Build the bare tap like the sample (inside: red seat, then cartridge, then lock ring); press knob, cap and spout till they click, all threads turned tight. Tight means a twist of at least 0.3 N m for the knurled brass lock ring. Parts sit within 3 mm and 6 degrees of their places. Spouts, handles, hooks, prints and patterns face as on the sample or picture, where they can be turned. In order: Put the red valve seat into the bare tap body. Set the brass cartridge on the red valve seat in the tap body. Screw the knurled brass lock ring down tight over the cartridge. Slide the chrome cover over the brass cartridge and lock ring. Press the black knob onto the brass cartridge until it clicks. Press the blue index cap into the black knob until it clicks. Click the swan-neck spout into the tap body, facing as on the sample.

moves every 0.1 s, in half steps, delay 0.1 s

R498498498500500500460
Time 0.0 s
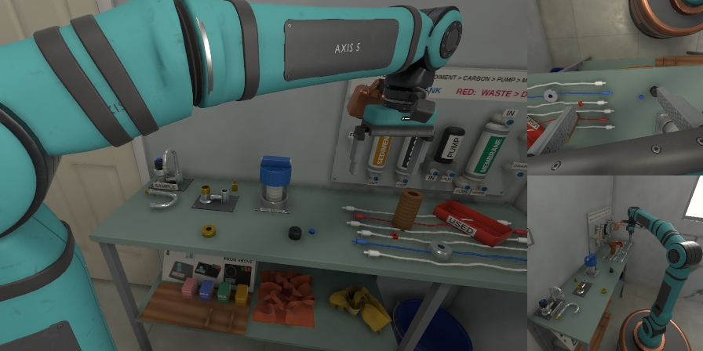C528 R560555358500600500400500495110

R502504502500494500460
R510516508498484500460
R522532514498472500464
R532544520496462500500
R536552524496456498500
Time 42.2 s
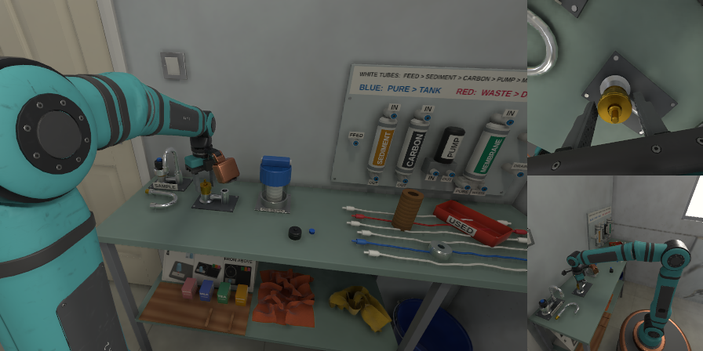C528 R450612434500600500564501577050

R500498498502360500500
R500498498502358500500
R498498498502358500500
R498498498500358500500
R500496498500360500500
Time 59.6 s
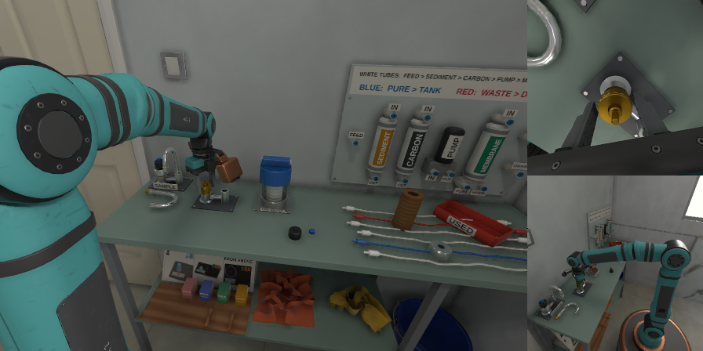C528 R450613434499600500563501578051

R500496498502358500500
R500498498502358500500
R500498498502358500500
R500498498502358500500
R500498498502358500500
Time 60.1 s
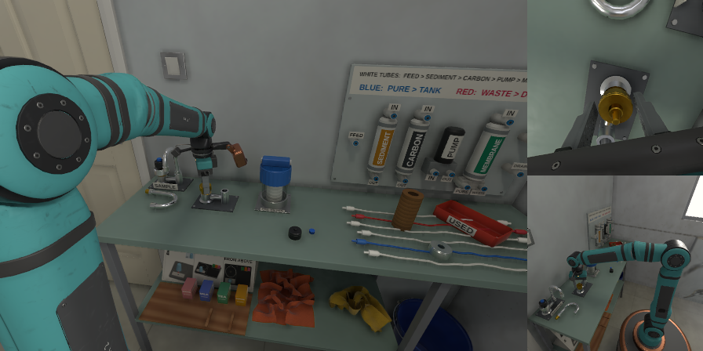C528 R450613434500600500459500591051

R500498498500360500500
R500498498500360500500
R498498500500360500500
R500498500502358502500
R500498498502358502500
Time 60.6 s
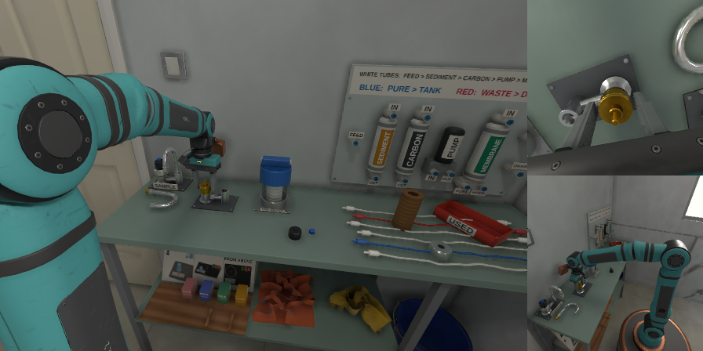C528 R450613434500600499401500514051

R500498498502386502500
R500496498500430500500
hold
hold
R500498498
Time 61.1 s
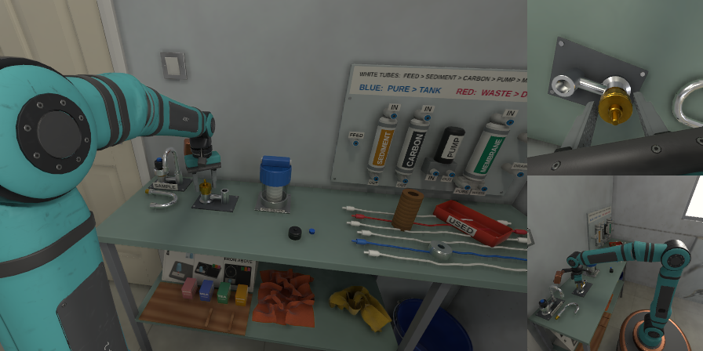C528 R450612434500600500410500455051

hold
R500498498500500502460
R500498498500500502460
R500498498500500500460
R500498498500500500490
R500498498500510500490
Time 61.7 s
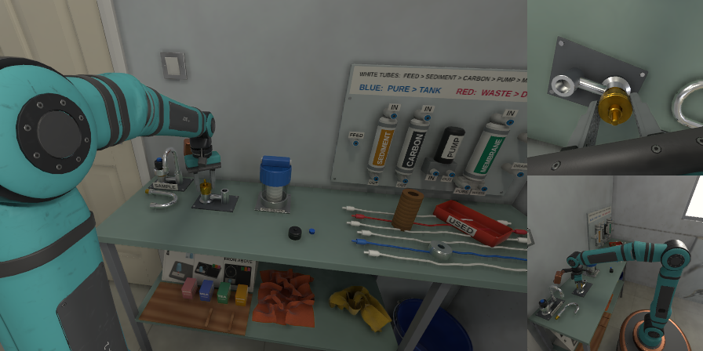C528 R450613434500600500411500455042

R500498498500550500490
R500498498500592500500
R500498498500624500500
R500498498500636500500
R500498498500640500500
